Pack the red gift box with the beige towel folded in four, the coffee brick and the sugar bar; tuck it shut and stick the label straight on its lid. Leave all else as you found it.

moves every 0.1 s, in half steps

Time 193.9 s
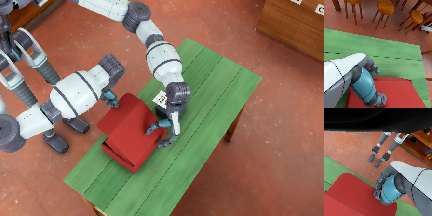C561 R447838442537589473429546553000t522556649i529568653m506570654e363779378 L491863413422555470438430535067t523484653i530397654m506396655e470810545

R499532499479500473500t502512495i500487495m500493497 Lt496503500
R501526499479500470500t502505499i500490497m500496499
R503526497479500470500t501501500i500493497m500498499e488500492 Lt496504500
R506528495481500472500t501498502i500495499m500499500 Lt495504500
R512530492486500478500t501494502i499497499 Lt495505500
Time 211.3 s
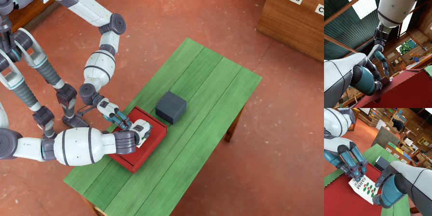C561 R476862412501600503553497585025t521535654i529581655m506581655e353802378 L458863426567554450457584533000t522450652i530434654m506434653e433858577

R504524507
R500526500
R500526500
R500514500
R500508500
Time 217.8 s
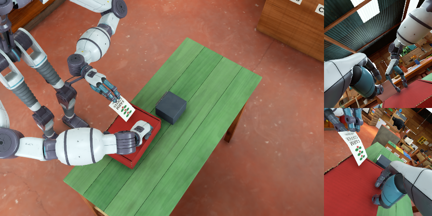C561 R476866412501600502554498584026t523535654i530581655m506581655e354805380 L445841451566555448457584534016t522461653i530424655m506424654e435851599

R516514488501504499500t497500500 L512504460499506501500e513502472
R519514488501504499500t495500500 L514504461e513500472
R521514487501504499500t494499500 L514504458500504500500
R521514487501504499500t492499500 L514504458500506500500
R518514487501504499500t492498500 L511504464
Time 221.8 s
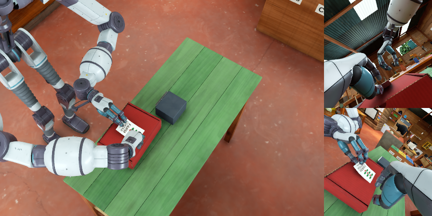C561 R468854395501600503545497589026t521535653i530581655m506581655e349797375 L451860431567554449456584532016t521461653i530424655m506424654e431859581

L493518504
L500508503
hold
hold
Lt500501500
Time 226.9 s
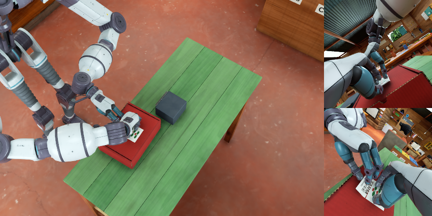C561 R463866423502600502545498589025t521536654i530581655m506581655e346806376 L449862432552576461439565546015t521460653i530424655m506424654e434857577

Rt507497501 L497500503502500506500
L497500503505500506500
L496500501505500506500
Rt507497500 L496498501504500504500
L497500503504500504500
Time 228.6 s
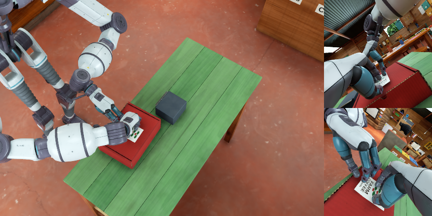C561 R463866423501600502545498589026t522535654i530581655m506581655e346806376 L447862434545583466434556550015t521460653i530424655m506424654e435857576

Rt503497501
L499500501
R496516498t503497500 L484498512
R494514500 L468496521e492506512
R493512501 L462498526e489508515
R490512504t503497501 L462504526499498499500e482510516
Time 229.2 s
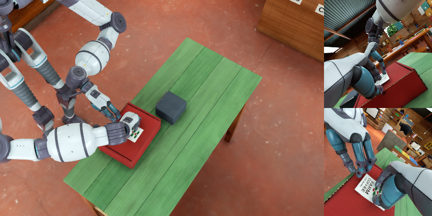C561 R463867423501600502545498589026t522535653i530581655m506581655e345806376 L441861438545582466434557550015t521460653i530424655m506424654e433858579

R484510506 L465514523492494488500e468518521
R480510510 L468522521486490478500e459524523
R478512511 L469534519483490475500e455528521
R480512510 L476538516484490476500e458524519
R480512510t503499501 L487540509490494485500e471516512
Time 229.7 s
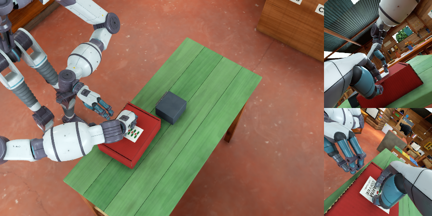C561 R459867426502600502545497589027t521534653i530581655m506581655e342806374 L433867444561569461442572537015t521460653i530424655m506424654e423864584

R481512512 L494540502e485508508
R479512513 L500544500e491504505
R478512511t504500500 L506542498
R478512511 L506534498
R478512511 L501526499
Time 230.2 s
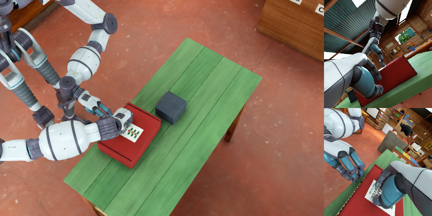C561 R454867429502600502545497589026t521534653i530581655m506581655e338807373 L434877444563567461443574535015t521460653i530424655m506424654e421865586

R479510513t505500500 L501514499
R481510512
R485510508
hold
hold
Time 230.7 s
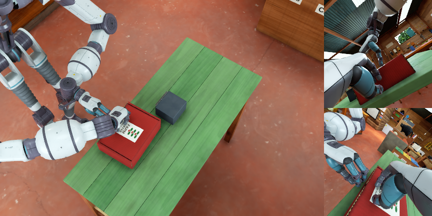C561 R450867431502600502545497589026t522535653i530581655m506581655e335807372 L434879444563567461443574535015t521460653i530424655m506424654e420865586

hold
R497488500t503495501i500504500m500504500
R496466496t502490501i500507500m500507500e496480490
R494450478t498489500i500510500m500510500 L504500499
R488454460t497489500i500511500m500511500 L507500496500502500500
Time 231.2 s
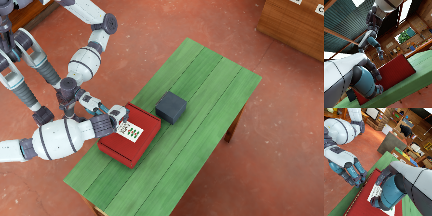C561 R449859428502600503545497589044t524525654i530590655m506590655e334804370 L434879443563567461443574535015t521460653i530424655m506424654e420865586

R481462436t497491499i500510500m500510500 L513502494
R475466418 L519502491500504500500
R473470412e462474481 L520502490e520486501
R473470409 L522500491500504500500
R474468411i500501500 L522500491500504500500m499499500
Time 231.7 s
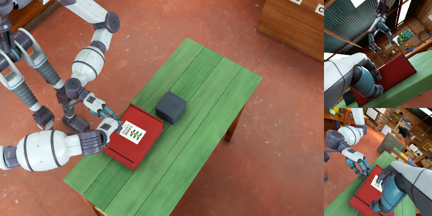C561 R443850405502600503545496589059t521518653i530598655m506598655e324798366 L439878441562567459445574537015t521460653i530424655m506425654e424863586

R474470413 L520502493500504500500
R474468411e474474488 L520502490500504500500
R476470415e479474489 L520502490500504500500m500499501
R481476436 L522502491500504500500
R490490464 L519502494501504501500m500499501
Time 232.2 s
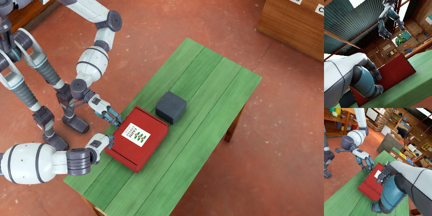C561 R436842385502600504545496589060t521518653i530598655m506598655e317792363 L445879438561567457446575539015t521460653i530424655m506424655e427861586

R495494483 L512500495
R499498496
L500500500m500499500
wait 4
Lm501499500
hold
hold
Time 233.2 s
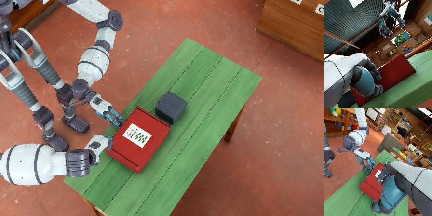C561 R436842384502600503545496589060t521518653i530598655m506598655e317792363 L446879438560567456446574540015t521460653i530424655m506424654e428860586

L481488512t500504500i500496500m500495500
L466474525t500507500i500493500m500491500e496498517
L467460535t500510500i500490500m500490500e501494523
L478450538t500511500i500489500m500490500e507488526
L492438542501498501500t500511500i500489500m499491500e512482529
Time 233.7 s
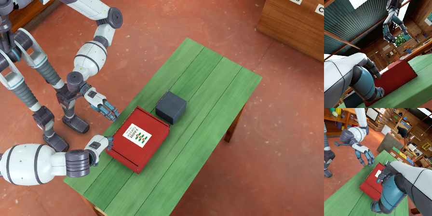C561 R436842384502600503545496589060t521518653i530598655m506598655e317792363 L439870445560567456446574540036t521470653i530414655m506413654e428859591

L506426546503498503500i500493500e519474531
L513422548504498504500e523472533
L513422548m500499500e524470530
L510420547503496503500e525470526
L510424545503496503500e524470521
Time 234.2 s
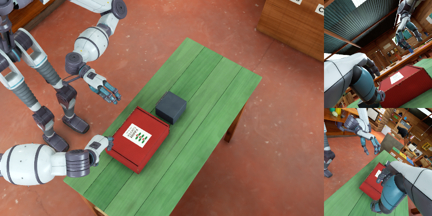C561 R436842384502600503545496589060t521518653i530598655m506598655e317792363 L442849458558570459443571540050t521477653i530407655m506407654e435851600

L505454527
L502484509
hold
hold
hold
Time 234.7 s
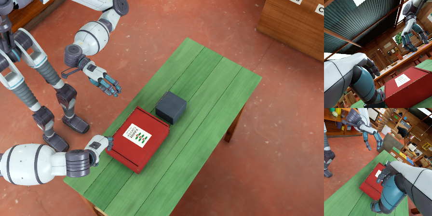C561 R436842384502600503545496589060t521518653i530598655m506598655e317792363 L442843461558571460442571541050t521477653i530407655m506407654e437848601

hold
hold
hold
hold
hold
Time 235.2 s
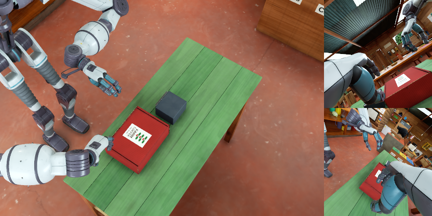C561 R436842384502600503545496589060t521518653i530598655m506598655e317792363 L442843462558571460442571540050t521477653i530407655m506407654e436849601

hold
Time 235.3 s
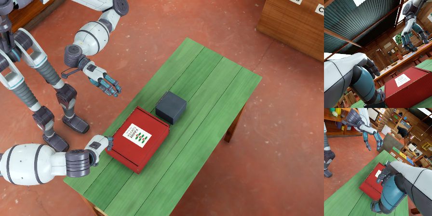C561 R436842384502600503545496589060t521518653i530598655m506598655e317792363 L442843462558571460442571540050t521477653i530407655m506407654e437849601

hold
hold
hold
hold
hold
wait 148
done
